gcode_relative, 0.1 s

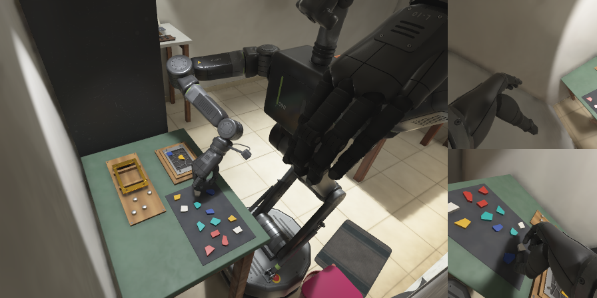R 381 -21 40, 3 0 -100, 99 16 3, 13, tips 18 27 107, 17 67 108, 6 43 74, -10 40 66, -22 40 59. L 456 401 578, 0 0 -100, -100 0 0, 96, tips 15 12 123, 21 -106 124, 4 -106 125, -13 -107 122, -28 -104 102. Base. Camera 689 528 756, -43 -63 -65, -85 52 6

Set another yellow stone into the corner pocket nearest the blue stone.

T1 G91 G1 X-4.0 Y24.7 Z-0.7 A0.1 B0.0 C0.8 S12.6
T2 G91 G1 X0.1 Y0.5 Z-0.2
